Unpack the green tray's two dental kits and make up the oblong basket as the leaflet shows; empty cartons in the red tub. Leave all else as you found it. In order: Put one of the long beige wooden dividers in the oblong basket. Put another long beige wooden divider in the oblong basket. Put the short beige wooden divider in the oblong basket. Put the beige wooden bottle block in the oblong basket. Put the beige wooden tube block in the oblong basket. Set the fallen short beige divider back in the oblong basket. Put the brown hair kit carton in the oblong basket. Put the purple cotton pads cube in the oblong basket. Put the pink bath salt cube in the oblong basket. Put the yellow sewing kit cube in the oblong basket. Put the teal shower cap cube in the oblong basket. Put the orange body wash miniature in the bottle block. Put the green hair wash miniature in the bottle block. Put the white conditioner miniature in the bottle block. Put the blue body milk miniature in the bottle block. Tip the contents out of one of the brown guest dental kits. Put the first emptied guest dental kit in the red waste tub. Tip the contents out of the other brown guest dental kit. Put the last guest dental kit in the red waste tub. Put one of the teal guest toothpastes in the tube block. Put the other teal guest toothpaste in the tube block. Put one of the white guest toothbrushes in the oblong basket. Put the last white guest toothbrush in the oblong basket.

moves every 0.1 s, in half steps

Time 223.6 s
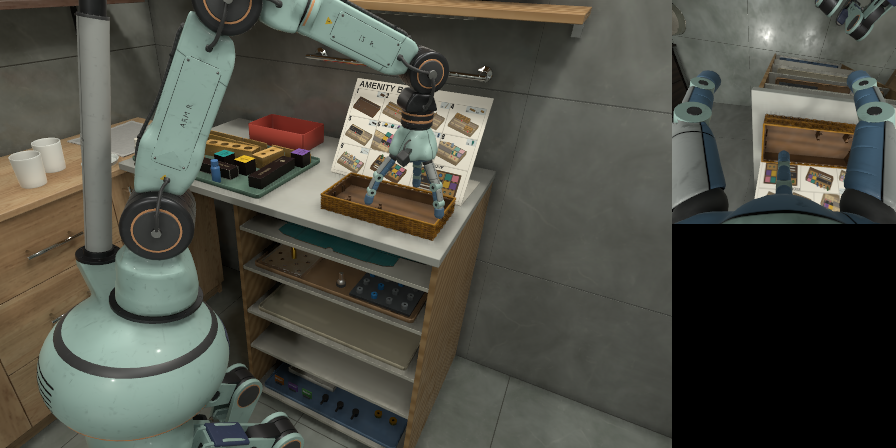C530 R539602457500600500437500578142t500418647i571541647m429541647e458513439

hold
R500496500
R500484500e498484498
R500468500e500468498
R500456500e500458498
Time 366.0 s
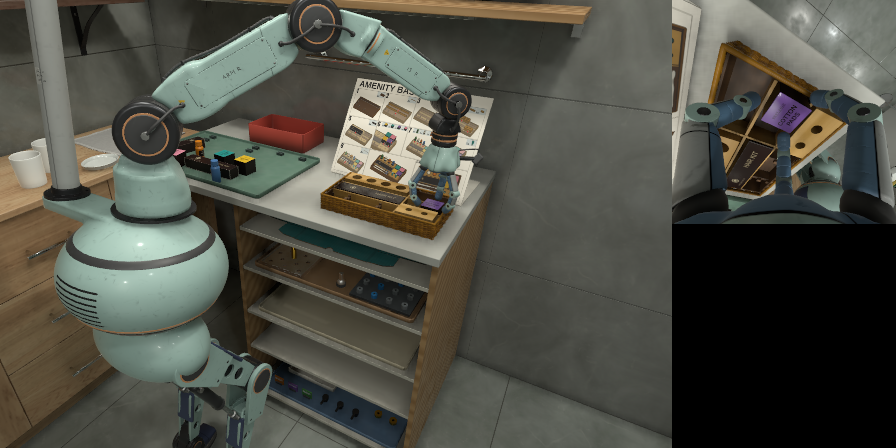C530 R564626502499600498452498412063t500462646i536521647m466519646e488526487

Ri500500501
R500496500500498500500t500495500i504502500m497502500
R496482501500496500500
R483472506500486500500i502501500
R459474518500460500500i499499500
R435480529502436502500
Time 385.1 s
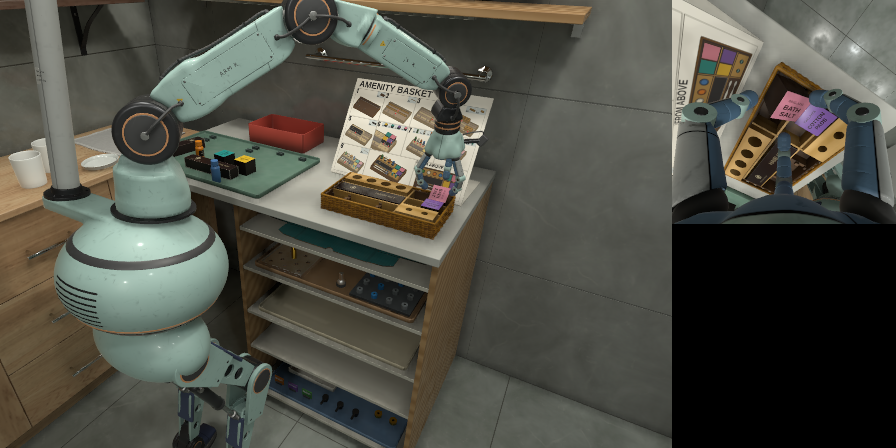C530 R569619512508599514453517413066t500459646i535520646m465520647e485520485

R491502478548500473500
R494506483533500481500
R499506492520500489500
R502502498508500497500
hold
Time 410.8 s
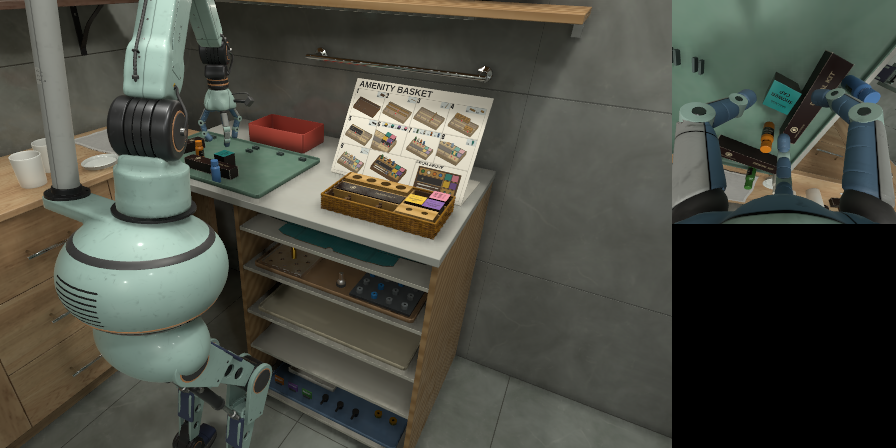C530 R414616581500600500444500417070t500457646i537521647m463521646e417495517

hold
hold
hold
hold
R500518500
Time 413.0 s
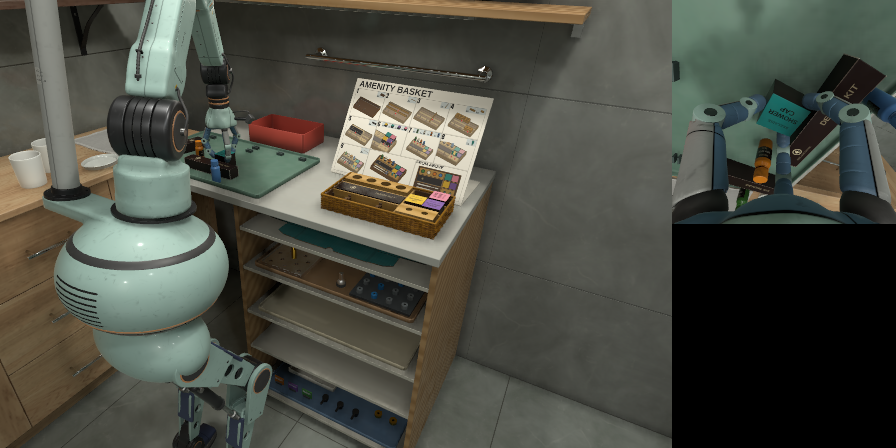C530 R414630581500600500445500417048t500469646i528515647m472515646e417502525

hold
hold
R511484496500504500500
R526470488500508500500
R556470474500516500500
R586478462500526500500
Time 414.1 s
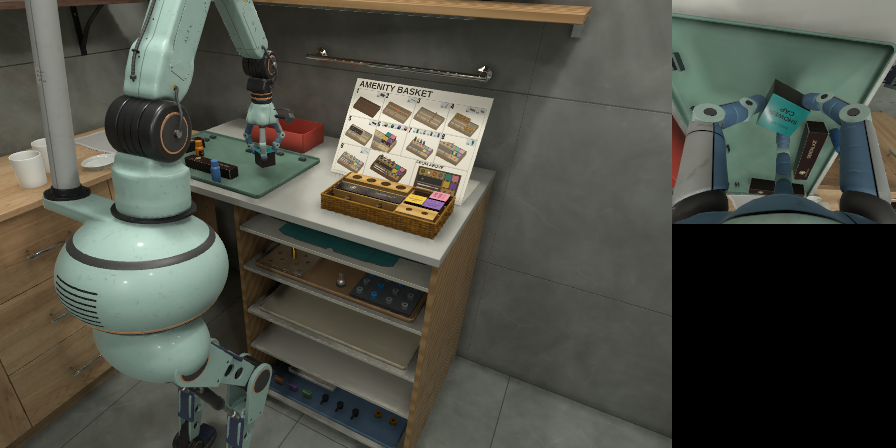C530 R451621565499600500418499443048t500469646i528515646m472515646e431494511

R616488452498534498500
R616488450500536498500
R616488450500534498500
R618486451498534498500
R618486451498534498500
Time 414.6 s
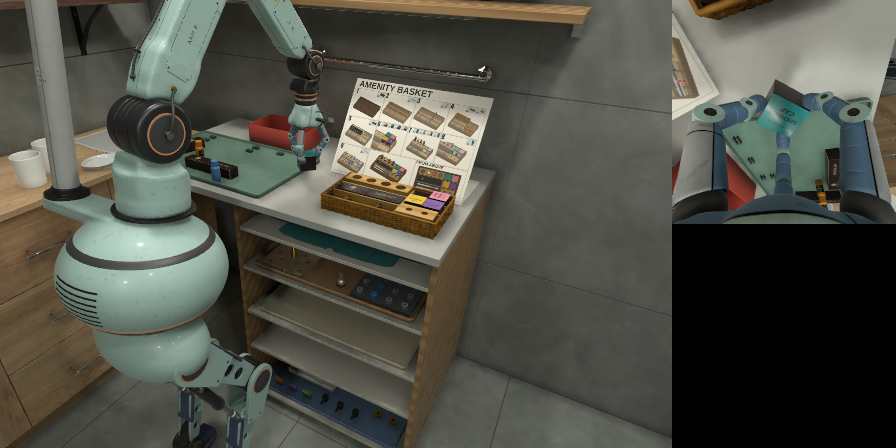C530 R480618553499600501405500470048t500469646i528515646m471515646e443494505

R616488450498534498500
R616490450498534498500
R616494450500534498500
R618498451500536500500
R616500452498534500500
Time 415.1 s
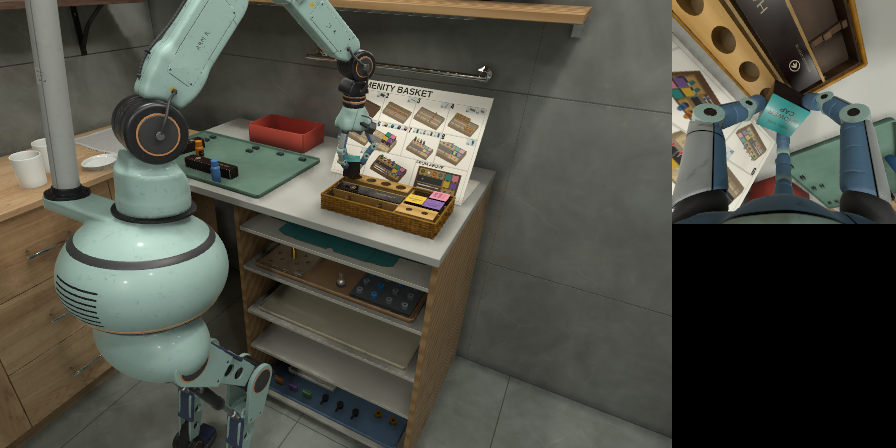C530 R515615538499600501400499506048t500469646i528515646m471515646e457500501

R618500451498534498500
R616500450500534498500
R617500448500534498500
R608502455500532498500
R599502458500530498500
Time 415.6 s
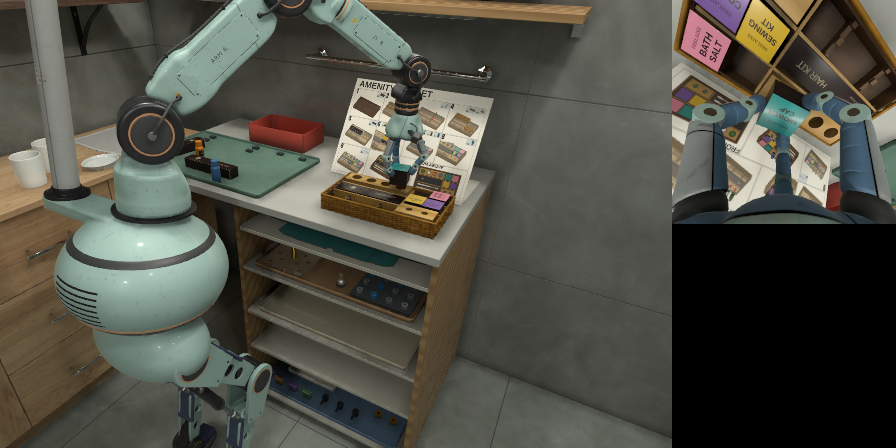C530 R547615525500600501407499537048t500469646i528515646m471515646e475513496

R575502469500522498500
R550504479498514498500
R524502491498508498500
hold
R500500500
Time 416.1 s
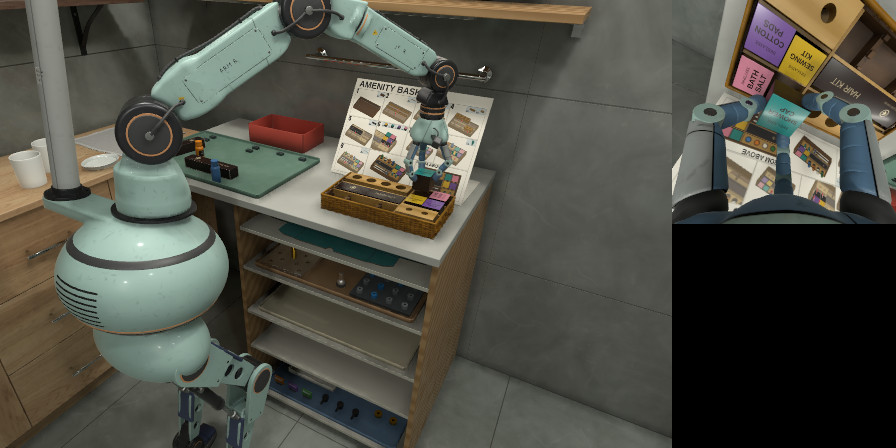C530 R559615520500600500413500549048t500469646i528515646m471515646e482520494

hold
hold
hold
R500502500
R500504498
R500506498
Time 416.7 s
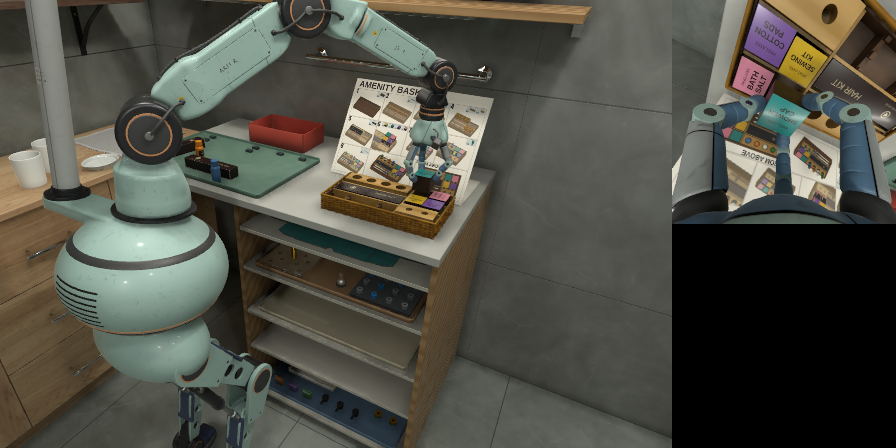C530 R559616519501600500412501548048t500469646i528515646m471515646e482520494

R500506500
R500508500
R500508500
R500508500
R500510500
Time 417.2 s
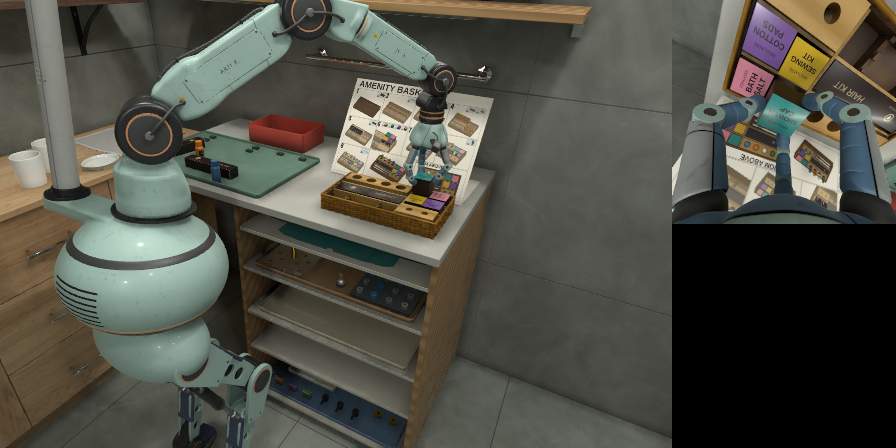C530 R559618519501600500412501548048t500469646i528515646m471515646e483521494

R500510500
R500510500
R500508500
hold
hold
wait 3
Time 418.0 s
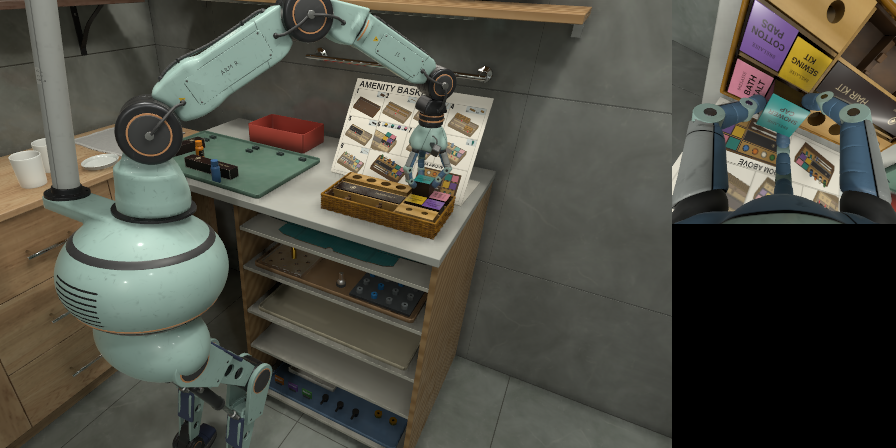C530 R559620519501600500412501548048t500469646i528515646m471515646e483522494

R498500500500500502500
R498502500
hold
Rm507499499
hold
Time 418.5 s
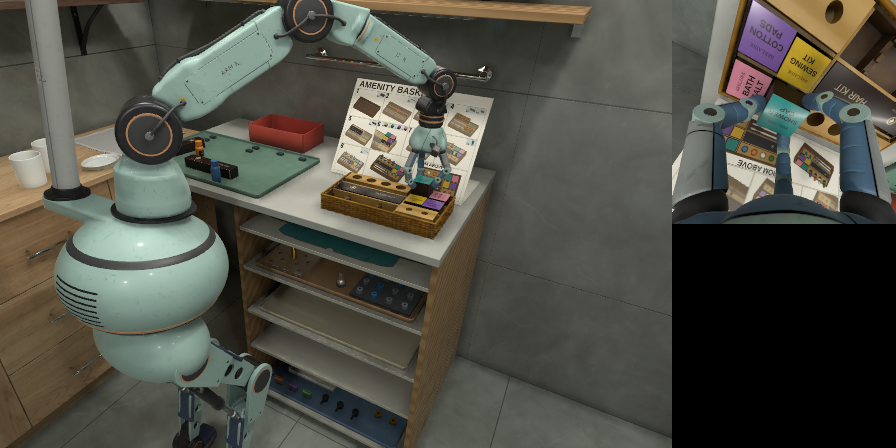C530 R559621519500600500412500548048t500469646i528515646m472515646e483522494

hold
Rm507498498
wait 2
R500502500m506498498
R502504500
R502508500502500500500
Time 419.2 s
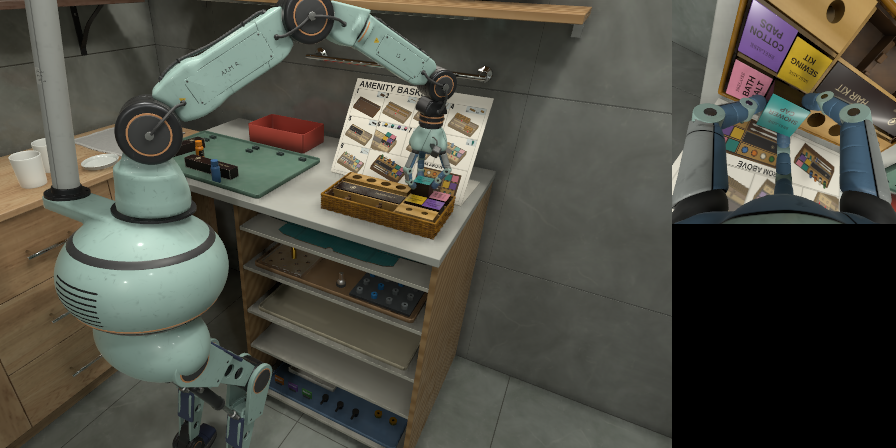C530 R559621519500600500412500548048t500469646i528515646m472515646e484523495

R502508498
R502508498t500502500i493498498
R500508500
R500508500
R500508500
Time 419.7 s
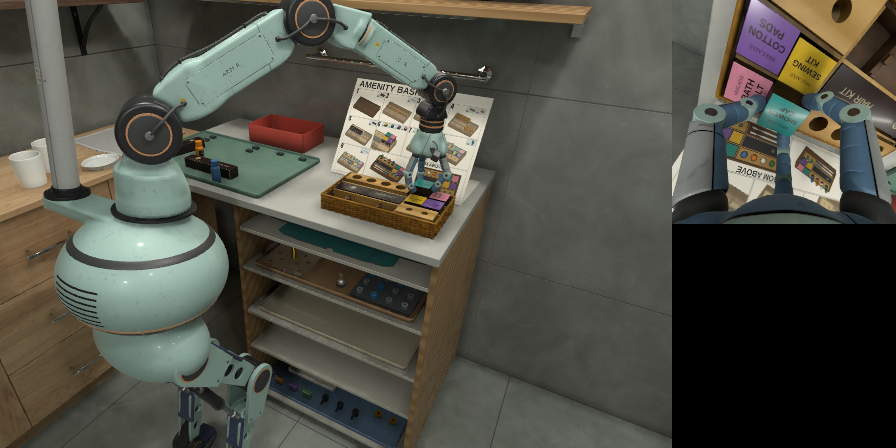C530 R559624519500600501412499548048t500469646i528515646m472515646e484524494

hold
R500502500
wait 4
Rt500501499i496499499m503499499
Rt500501500i499500500m501500500
Rt500498500i502501500m498501500
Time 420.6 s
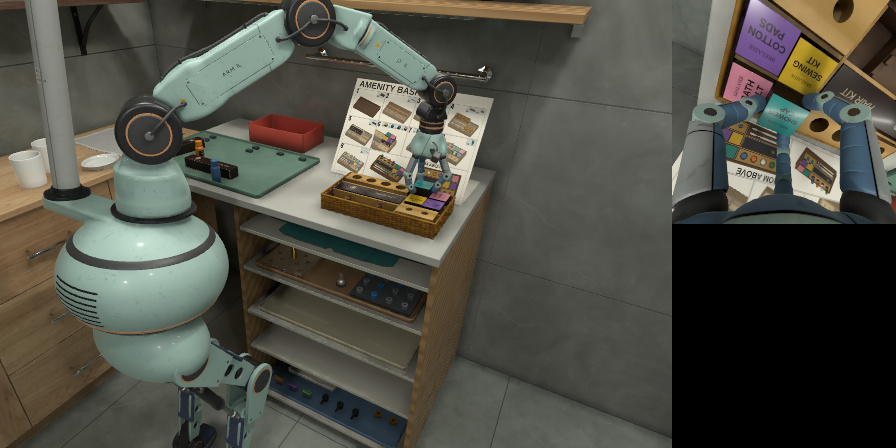C530 R559624519500600501412499548049t500468646i529516646m471515646e485524494

Rt500495500i504502500m497502500
Rt500493500i505503500m495503500
hold
Ri502502500m498502500
hold
hold
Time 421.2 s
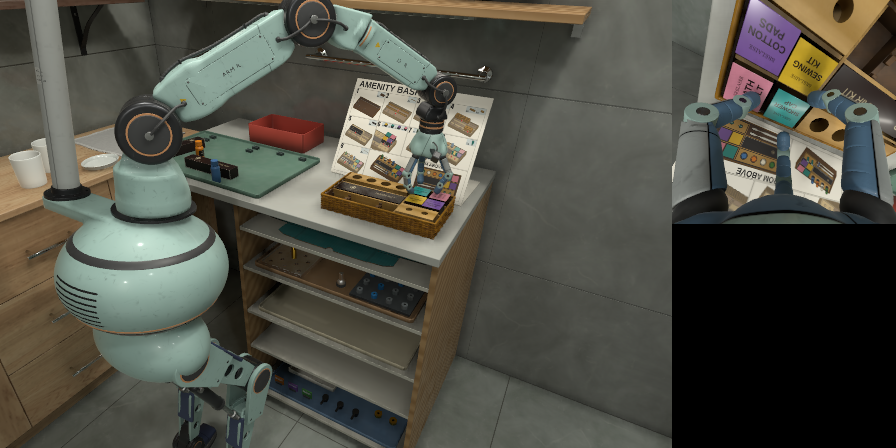C530 R559624519500600501412499548061t500461646i534519647m466519646e485524494

hold
R496486501t500511500i490495500m509495500
R487474504500498500500t500502500i496498499m504498499
R463472517500490500500t500502500i497498500m503499500
R435478529500484500500t500504500i496498500m504498500
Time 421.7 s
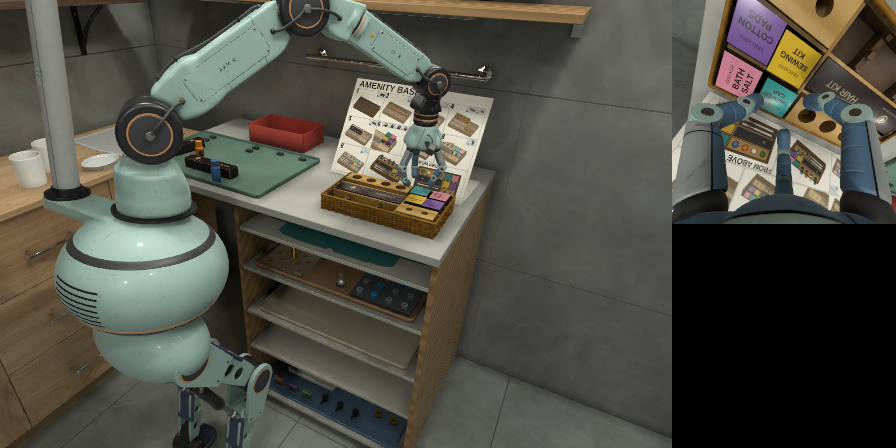C530 R555620521500600501411499545051t500466646i529517646m471516646e481520495

R411484539500478500500t500504501i497498501m503499501
R397490543500474500500t500504500i496498500m503498500
R390492548500474500500t500501500m502499500
R388494548498474500500t500505499i493496498m506496498
R388494548498472502500t500501500i498499500m502499500
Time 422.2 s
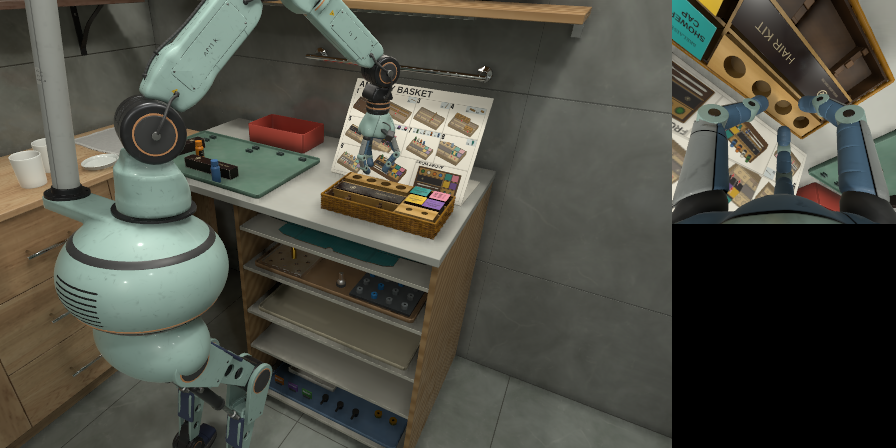C530 R525617534501600500402501521037t500472646i522513646m477513646e464504500

R392494547500472502500t500504499i494497498m505497499
R390494548500472502500t500499501i503501501m498501501
R388494548500474502500m498501501
R390494548500474502500
R388494548500472502500
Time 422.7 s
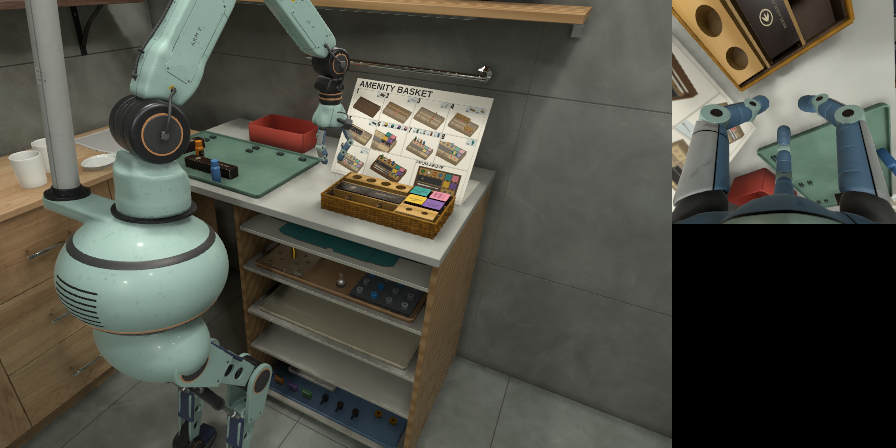C530 R494615547501600500400501495040t500472647i524513647m476514647e448495503

R390494546502472502500
R392494547502474502500
R390494548500474502500
R389496550500472502500
R390496548500472502500
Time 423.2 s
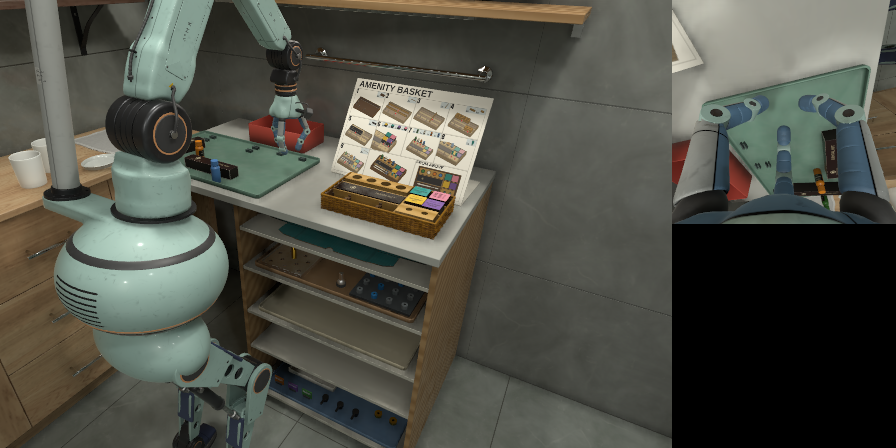C530 R464614560501600500405501469040t500472647i524514647m476514647e434491505

R390494548500474502500
R390494548500474502500
R392494549502474502500
R392494549502474502500
R392496549500474502500
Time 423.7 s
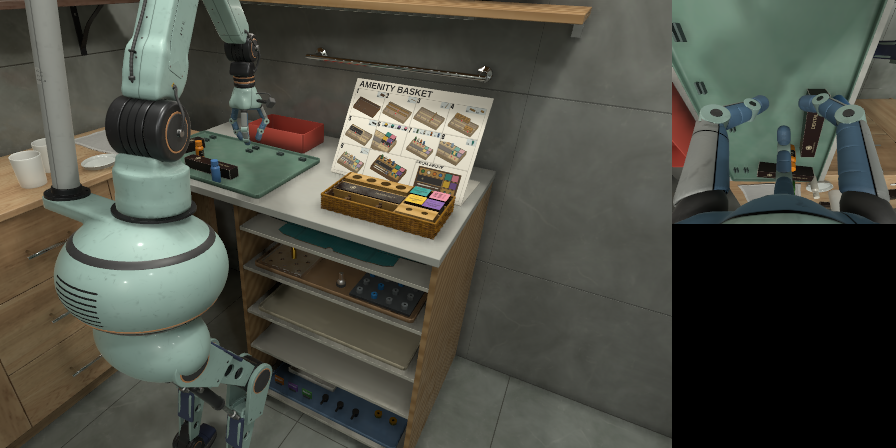C530 R436612572501600500414501449040t500472647i524514647m476514647e424491509

R390496548500472502500
R391494551500472502500
R394494547500474502500
R401496544502476502500
R411496541502478502500
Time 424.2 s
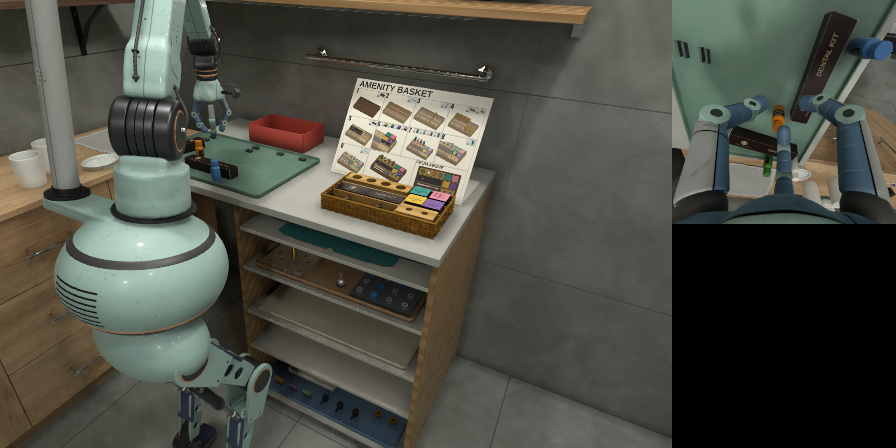C530 R404611586501600500431500427040t500472647i524514647m476514647e414495516

R420496537500480502500
R437498527500486502500
R457500518502490502500
R478500511502494500500
hold
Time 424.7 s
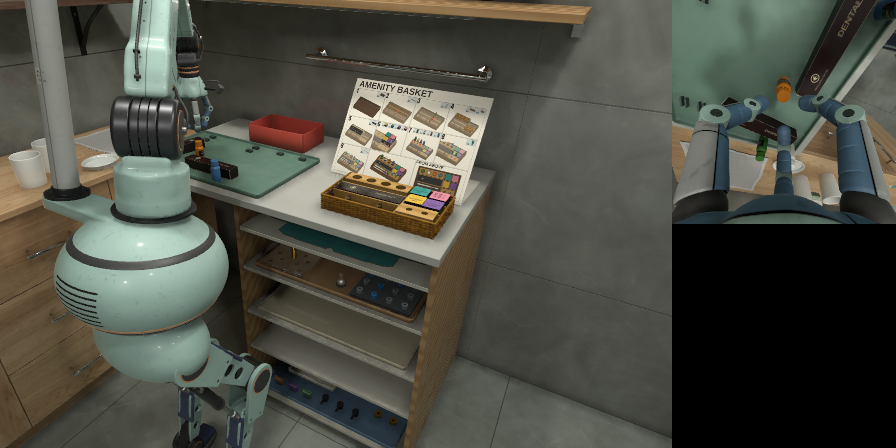C530 R392610591501600500439500420040t500472647i524514647m476514647e408498521

R500500500
hold
hold
R500518500
R500536500
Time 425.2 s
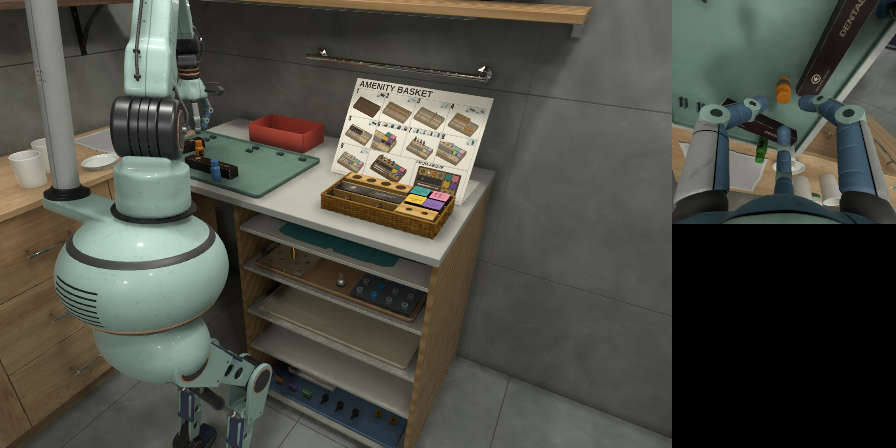C530 R392613591500600500439500421040t500472647i524514647m476514647e408499522

R502548500
R502548500
R500542500
R500532500
R500516500
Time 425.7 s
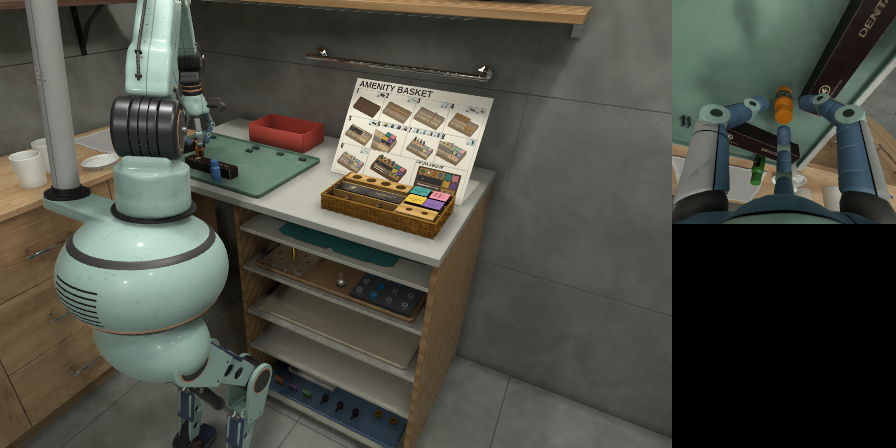C530 R392624591500600500439500421040t500472647i524514647m476514647e407504527

hold
hold
R500500500
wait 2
Rt500506500i495498500m504498500
hold
Rt500506500i495498500m505498500
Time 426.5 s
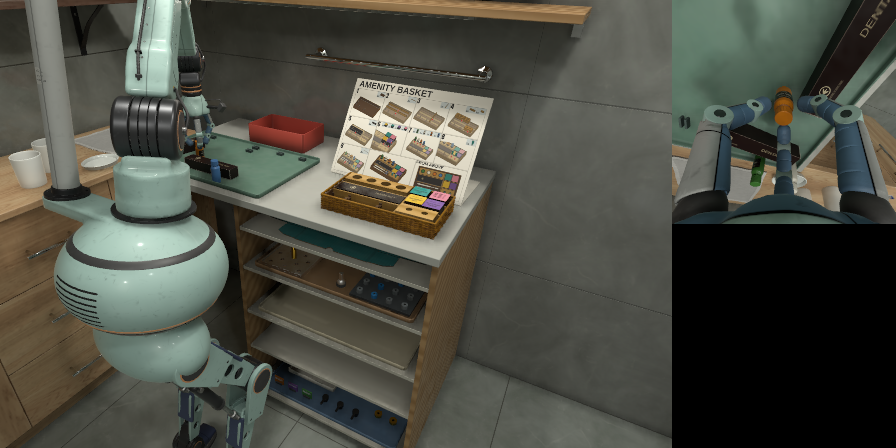C530 R392624591500600500439500421033t500476647i521512647m478513647e407504527

Rt500506500i495497500m505497500
Rt500506500i495497500m504497500
Rt500506500i495497500m505497500
Rt500506500i495497500m505497500
Rt500506500i495497500m505497500
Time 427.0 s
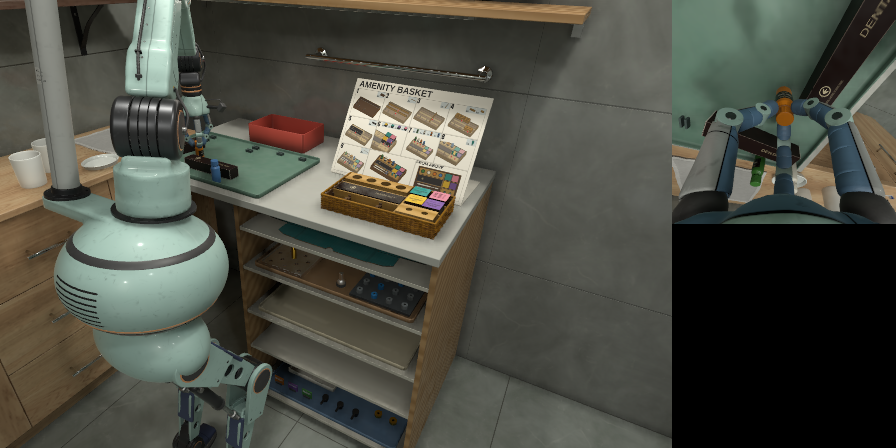C530 R392624591500600500439500421018t500484647i515509647m484509647e407504527

Rt500503499i497498499m503499499
Rt500505497i493496496m507496496
Rt500506496i492495495m508495495
hold
Ri493496496m507496496
hold
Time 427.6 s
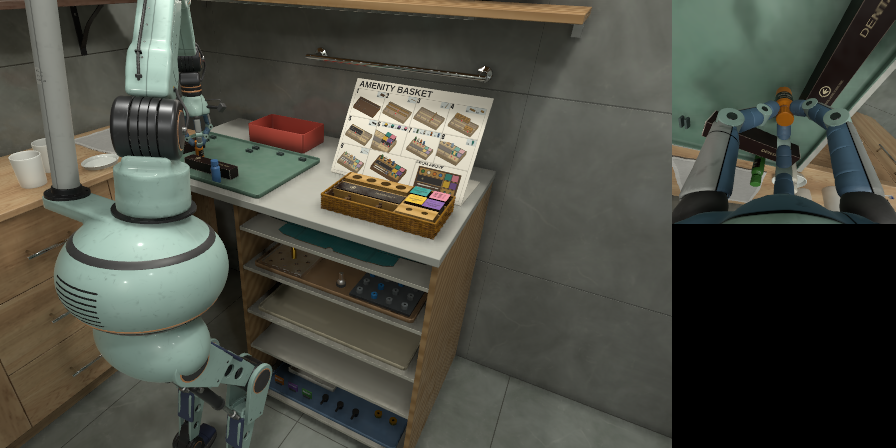C530 R392624591500600500439500421016t500485647i514508647m485508647e407504528

hold
R511484496500504500500
R526470488500510500500
R556470476500522500500
R586480464500534500500
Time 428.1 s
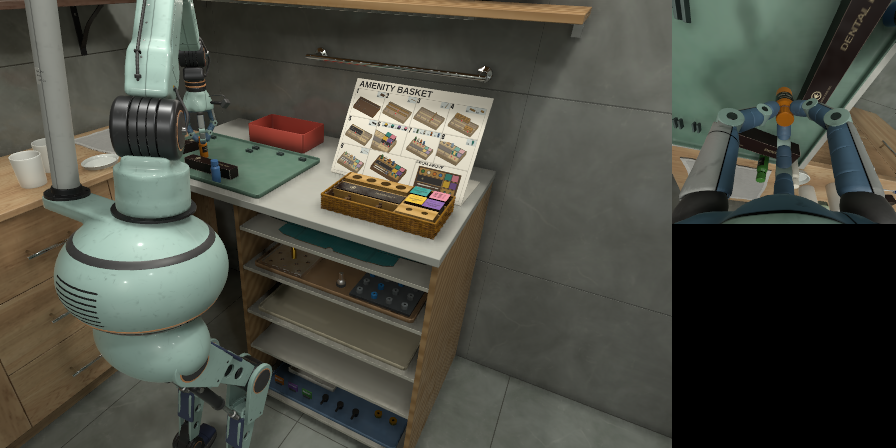C530 R398619589500600501433501426016t500486647i514508647m485508646e410500523

R608486455500540500500
R614490452498542500500
R616490450498546500500
R614490452500546498500
R618490451500546498500
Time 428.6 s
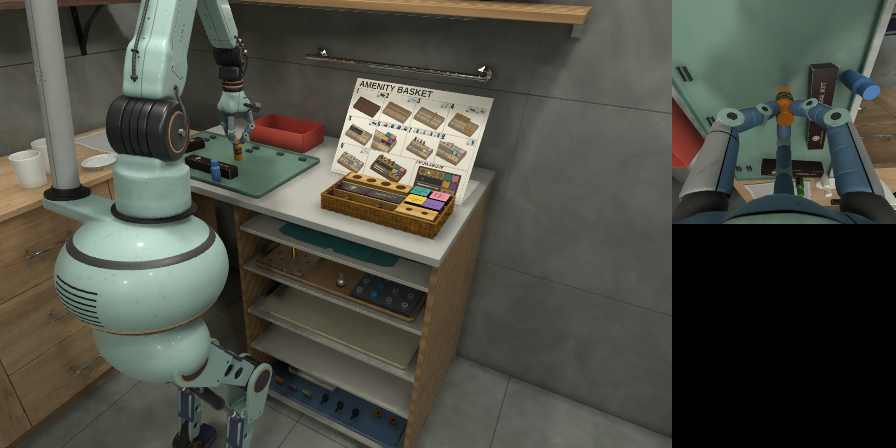C530 R426616577500600501410500456016t500486647i514508647m485508646e422493513

R618492451498546498500
R616492450498544498500
R618490451498546498500
R618490451498546498500
R620490451500546498500
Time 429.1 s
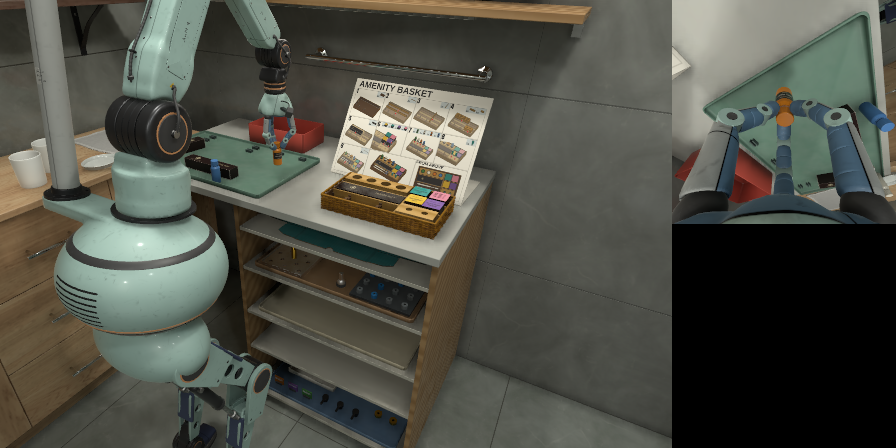C530 R462613562500600500400500502016t500486647i514508647m485508646e433491505

R620490453500546498500
R620492451498546498500
R618492451498546500500
R618490451500546498500
R616492452500544498500
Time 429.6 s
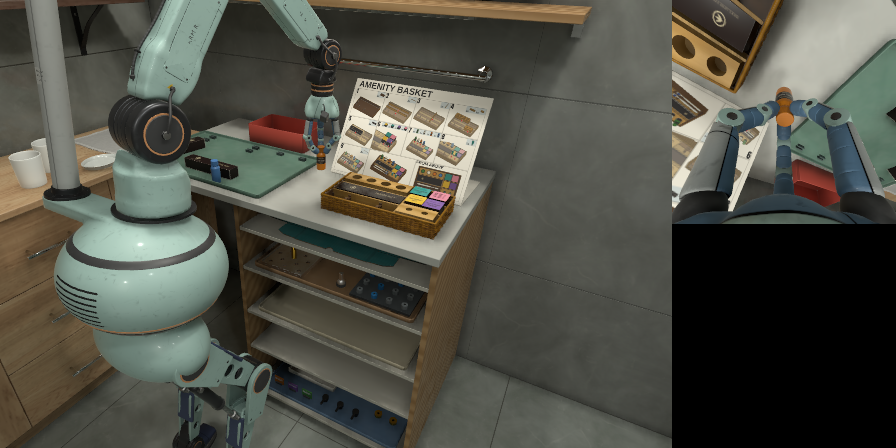C530 R494611548500600501410500545016t500486647i514508647m485508646e445494502

R616494452498544498500
R618496453498544498500
R614498454500544498500
R601500458500540498500
R588500463500534498500
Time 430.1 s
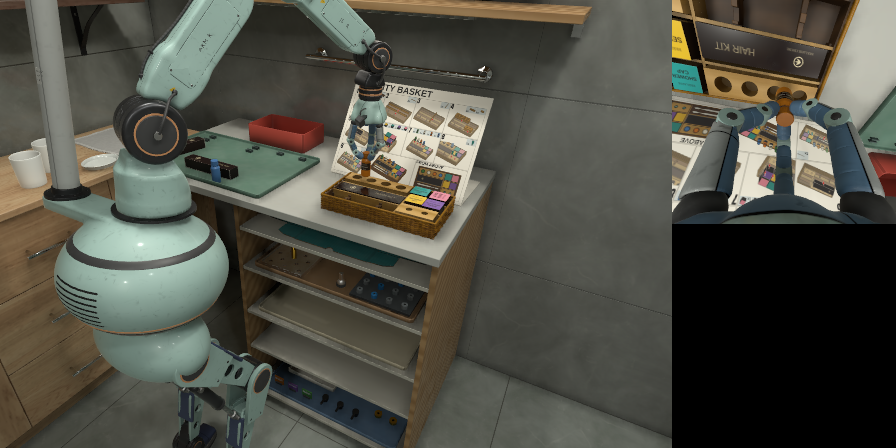C530 R525610536501600501435500576016t500486647i514508647m485508646e460501499

R569500472500526498500
R547500481500518498500
R524500491
R507500497498502500500
hold
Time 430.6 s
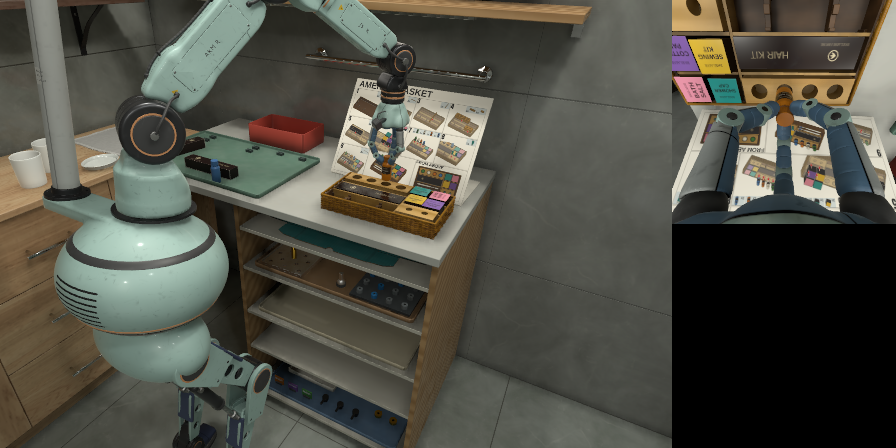C530 R536610531501600500447500585016t500486647i514508647m485508646e467506498

R500498502500500498500
hold
hold
hold
R500504500
R502508500502500502500
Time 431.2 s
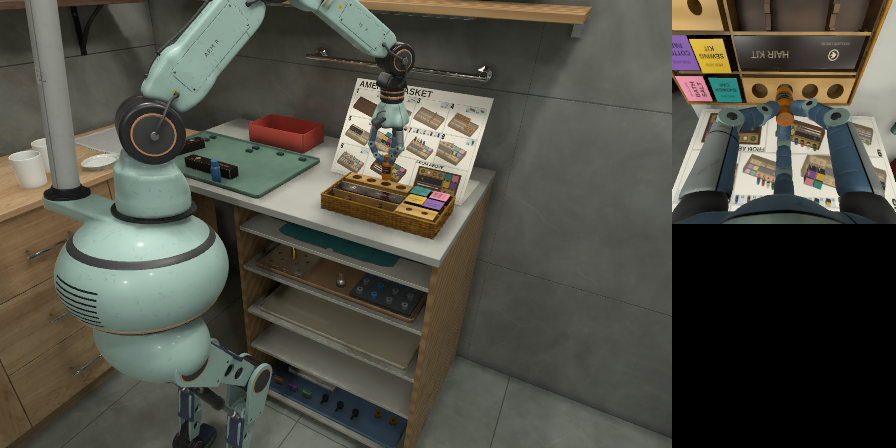C530 R536610531502600500447501585016t500486647i514508647m485508646e466505498

R502510502
R502510502502500502500m508497497
R502510502
R502510500502500500500
R500510500
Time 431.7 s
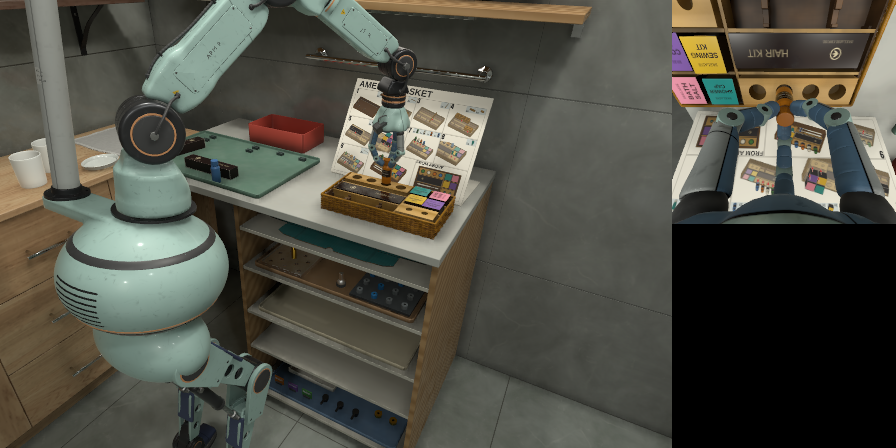C530 R536613532500600502447498585016t500486647i514508647m485509647e468507498

R500508500
R500508500
R500508500
R500508500
R500508500
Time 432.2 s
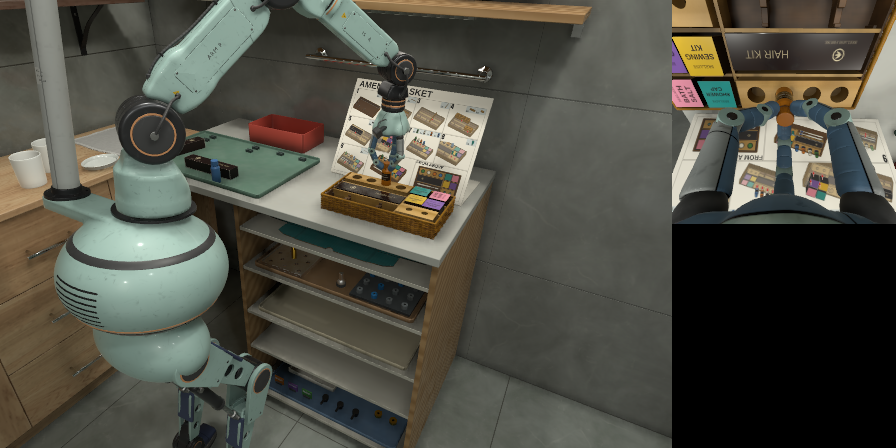C530 R536615532500600502447498585016t500486647i514508647m485509647e469508499

R500510500
R500510500
R500508500
R500508500
R500510500
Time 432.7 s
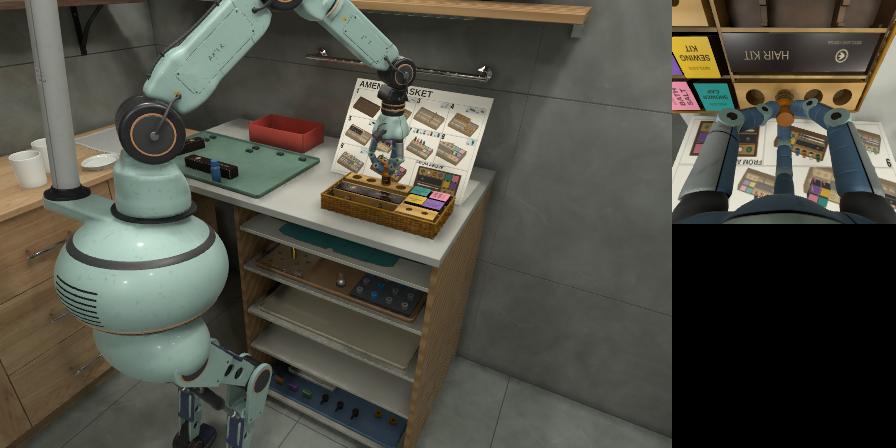C530 R537617532500600502447498585016t500486647i514508647m485509647e470509499

R500510500
R500506500
R500504500
hold
Rt500505498i492497497
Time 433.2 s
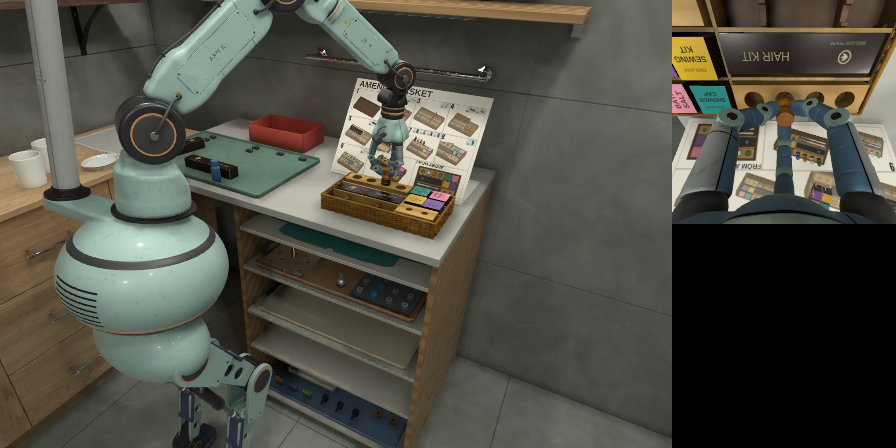C530 R537619532500600502447498585016t500486647i514508647m485509647e470510499

hold
hold
Rt500503498i495497497m505497497
Rt500501499i498499499m502499499
Rt500499500i501501500m499501500
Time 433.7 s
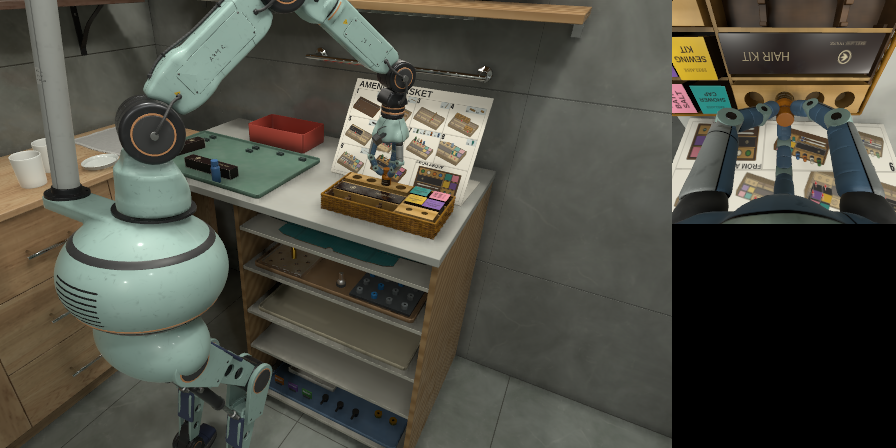C530 R537619532500600502447498585017t500485646i514509647m484509647e470510499

Rt500497500i503502500m497502500
Rt500493500i505503500m496503500
Rt500492500i505503500m495503500
Rt500495500i503501500m498501500
hold
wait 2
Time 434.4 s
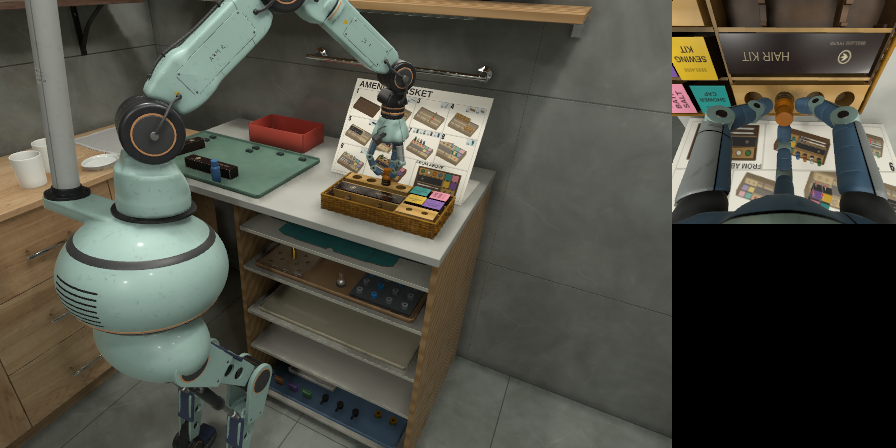C530 R537619532500600502447498585030t500477647i520512647m480512647e470510499

R487478504500498500500t500495500i504502500m496502500
R472458512500494500500
R439462527500486500500i504502500
R409480539500478500500
R390490546498474500500
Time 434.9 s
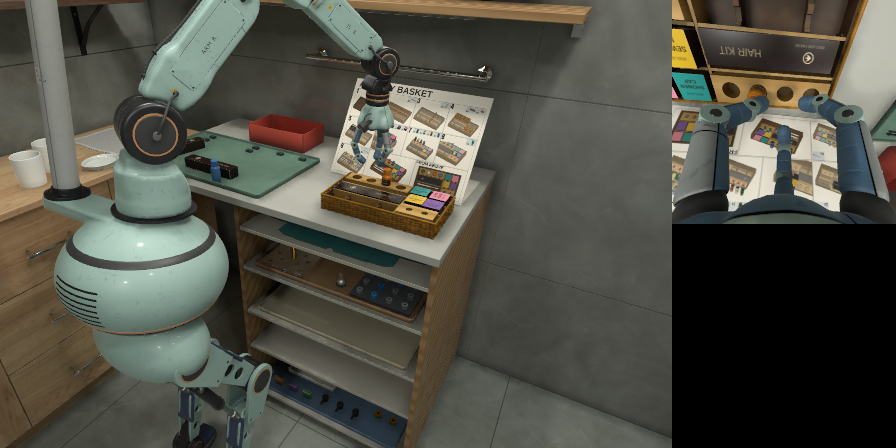C530 R524612537501600502439498579039t500472647i524514647m476514647e460502500

R385496550498472500500
R381498551500472500500
R381498551500472502500
R384498550500472502500
R381500551500472502500
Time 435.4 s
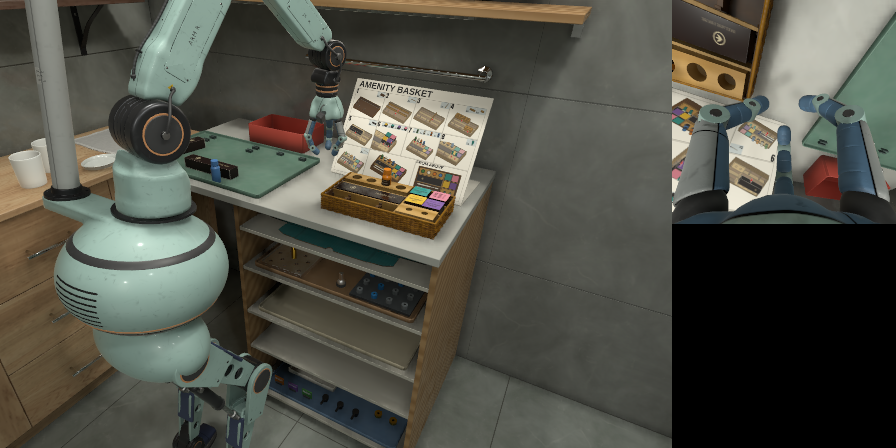C530 R491611551501600501420500560040t500472647i524514647m476514647e444494502

R383500552500472502500
R385498550500472502500
R385498552500472502500
R383500552500472502500
R381500553500472502500
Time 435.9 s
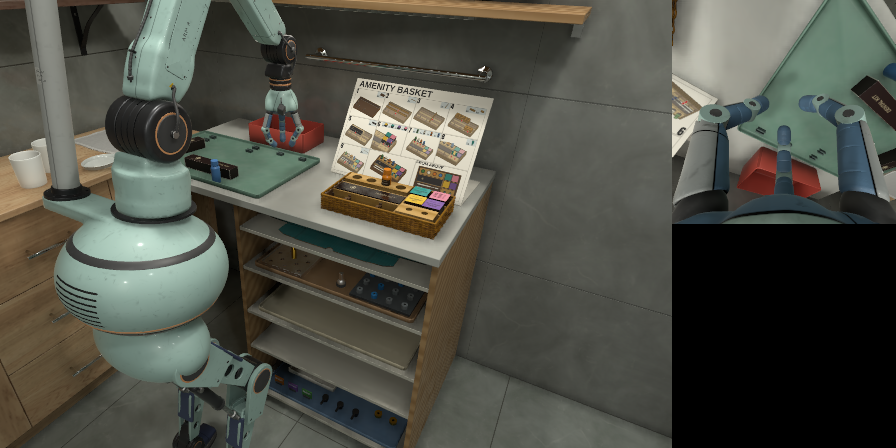C530 R459611565501600501407500537040t500472647i524514647m476514647e431491505

R381498551502472500500
R383498552502472502500
R381500553500472502500
R381500553500472502500
R381500553500472502500
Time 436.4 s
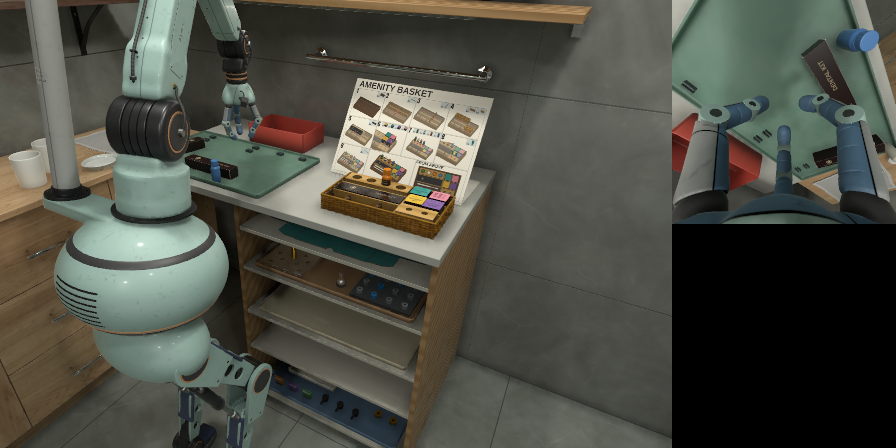C530 R427611579501600501401501511040t500472647i524514647m476514647e421492512

R381500553500470502500
R381500551500470502500
R383500552500472502500
R381500553502472502500
R383500552502472502500
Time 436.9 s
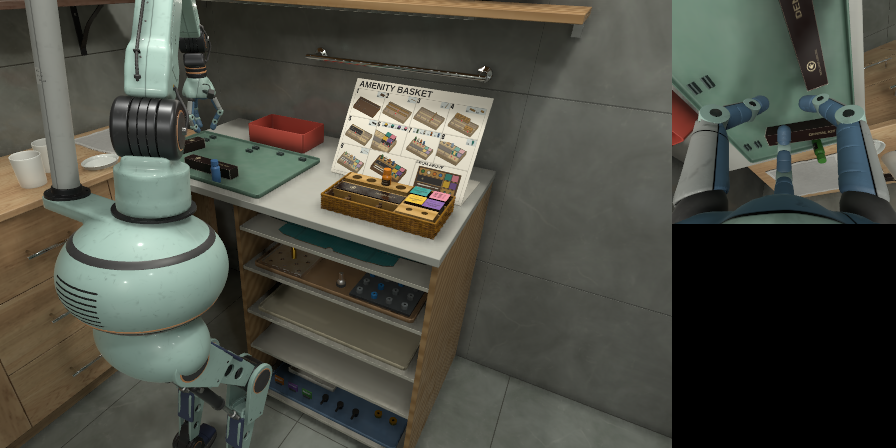C530 R394610593501600500401501483040t500472647i524514647m476514647e408499522

R385500552500472502500
R390500548500474502500
R394500547500476502500
R405500543502478500500
R414500538502480500500
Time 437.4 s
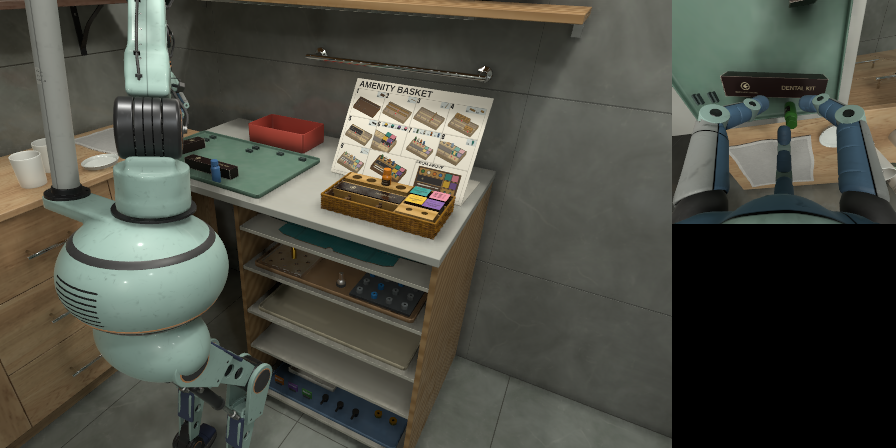C530 R367610605500600499408500462040t500472647i524514647m476514647e394511533

R433500529500484502500
R452500521500488502500
R476500511
hold
R500500500
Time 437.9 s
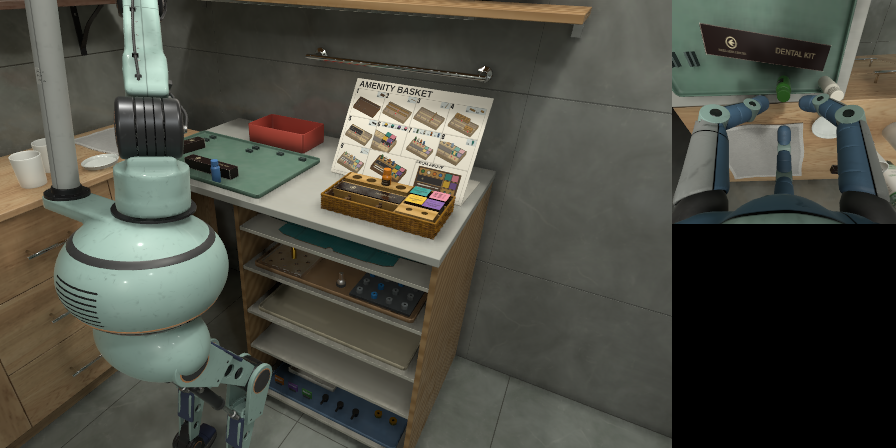C530 R354610610500600500412500452040t500472647i524514647m476514647e387518536

hold
hold
R500518500
R500536500
R500548500
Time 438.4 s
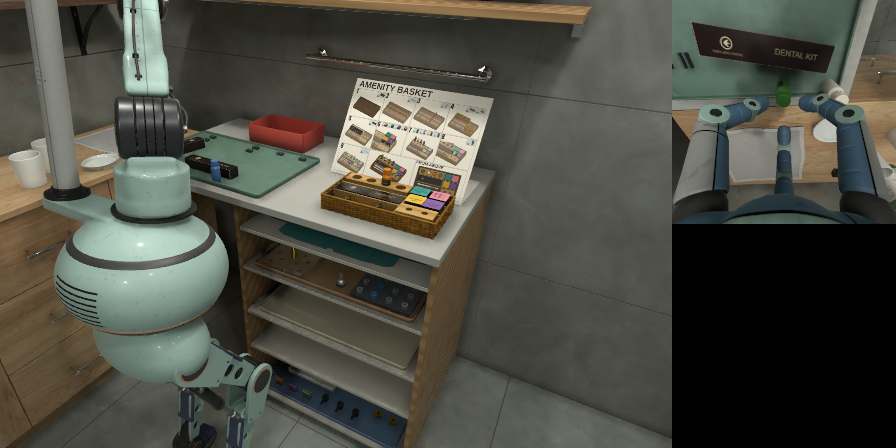C530 R354615610500600500412500452040t500472647i524514647m476514647e387519537

R502548500
R502542498
R500532500
R500518500
hold
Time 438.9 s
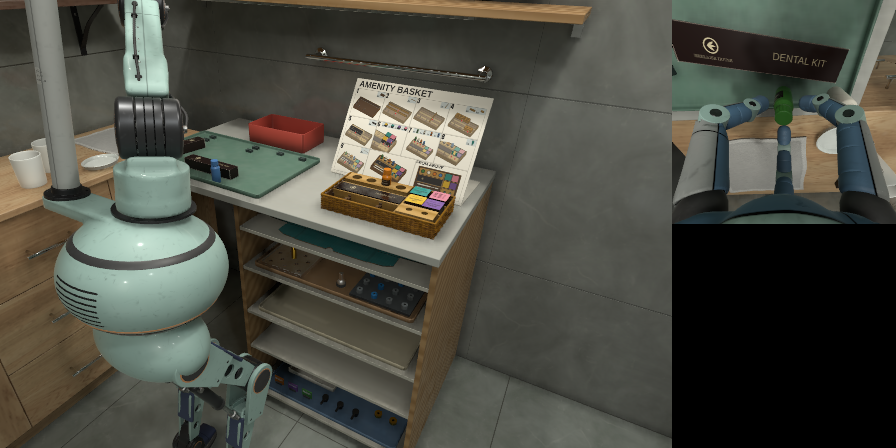C530 R354624610500600500412500452040t500472647i524514647m476514647e386523540

hold
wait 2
Rt500505500i495497500m504497500
hold
Rt500505500i495497500m505497500
Rt500505500i495497500m505497500
